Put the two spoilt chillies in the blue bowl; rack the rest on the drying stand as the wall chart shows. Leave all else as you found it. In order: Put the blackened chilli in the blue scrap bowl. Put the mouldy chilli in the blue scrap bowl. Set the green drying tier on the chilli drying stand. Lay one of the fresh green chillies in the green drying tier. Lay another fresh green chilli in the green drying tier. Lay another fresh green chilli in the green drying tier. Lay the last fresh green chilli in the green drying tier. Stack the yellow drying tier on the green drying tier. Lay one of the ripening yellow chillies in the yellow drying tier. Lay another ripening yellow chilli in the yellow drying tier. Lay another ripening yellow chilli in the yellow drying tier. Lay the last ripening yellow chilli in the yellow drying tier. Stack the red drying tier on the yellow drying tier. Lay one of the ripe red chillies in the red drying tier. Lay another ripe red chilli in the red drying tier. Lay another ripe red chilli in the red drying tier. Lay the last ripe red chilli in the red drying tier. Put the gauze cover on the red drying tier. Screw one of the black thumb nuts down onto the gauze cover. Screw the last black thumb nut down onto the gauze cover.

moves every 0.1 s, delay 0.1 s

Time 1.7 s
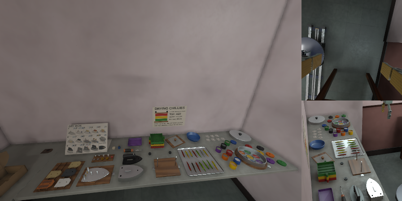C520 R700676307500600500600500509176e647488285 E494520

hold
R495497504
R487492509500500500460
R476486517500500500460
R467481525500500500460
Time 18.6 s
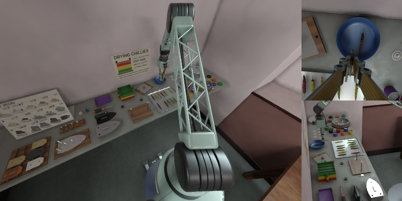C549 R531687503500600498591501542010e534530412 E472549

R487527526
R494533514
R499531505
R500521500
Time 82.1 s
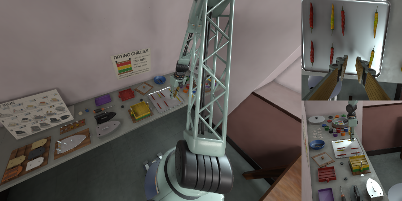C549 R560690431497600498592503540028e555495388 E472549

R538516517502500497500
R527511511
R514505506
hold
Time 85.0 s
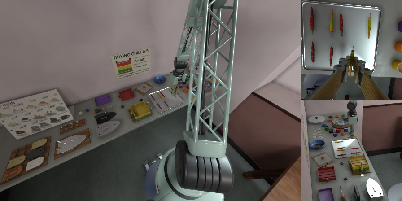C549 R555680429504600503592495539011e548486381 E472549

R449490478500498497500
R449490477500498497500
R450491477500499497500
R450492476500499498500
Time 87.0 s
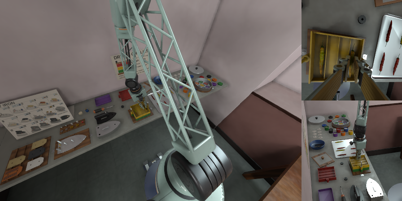C549 R482689397519598509587479545011e478490369 E472549

hold
R500500500500500500506
hold
hold
hold
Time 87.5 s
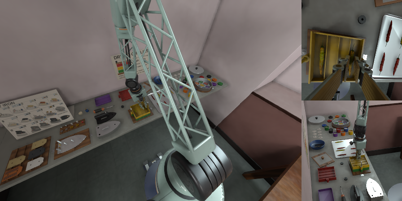C549 R482689397519598509587479545014e478490369 E472549

hold
hold
R500489500
R500475501
R500460500
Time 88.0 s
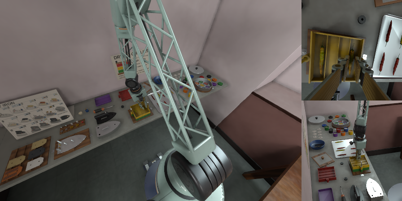C549 R482687397519598509587479545017e479489367 E472549

R501453501
R507458506
R516470514
R527491526499500501500
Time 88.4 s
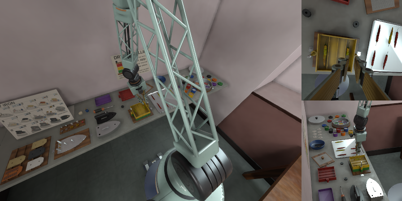C549 R483669398518598510587479545017e487475356 E472549

R535506533498500501500
R539515538498500502500
R539517537499500502511
R540517537500499503500
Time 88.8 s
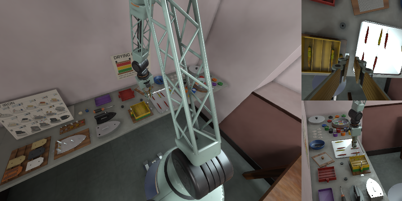C549 R497669411516599507587483546017e500476364 E472549

R539517537500499503500
R539517537500499503500
R539517538500499502500
R540517538500499502500
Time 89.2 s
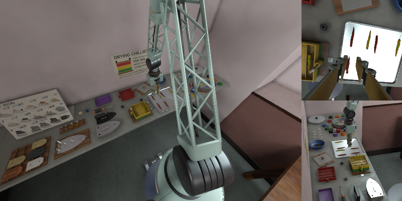C549 R514676427510599504588489547028e516484377 E472549

R540517537500499503500
R540517537500499503500
R540518537500499502500
R539518537500500502500
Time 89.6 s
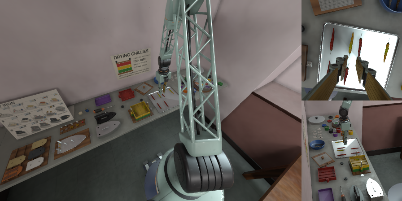C549 R532684443504600501587496549028e531494389 E472549

R539518537500500502500
R539518536501499501500
R537517535502499501500
R530514528502500500500
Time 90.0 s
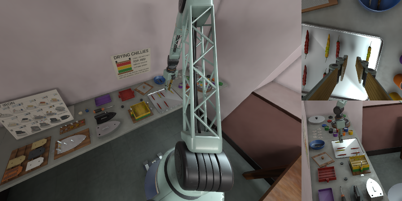C549 R547691458500600498587500549028e545507398 E472549

R521510520
R510505510
hold
hold
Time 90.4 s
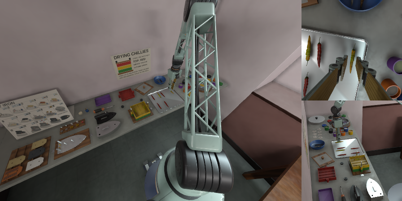C549 R558696468499600498587502550028e553515403 E472549

hold
R500507500
R499513500500501500500
R499515500
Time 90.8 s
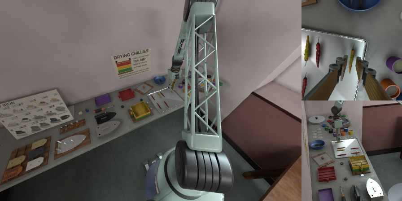C549 R559697469500600500587500550028e552515403 E472549

R500511500500501500500
R500506500
hold
hold
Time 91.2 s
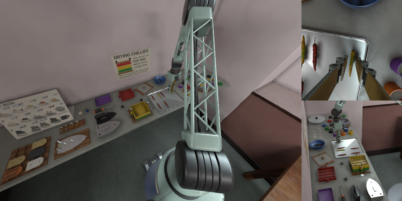C549 R559702468500600499588500548028e552518405 E472549

R500499500500500500482
hold
hold
hold
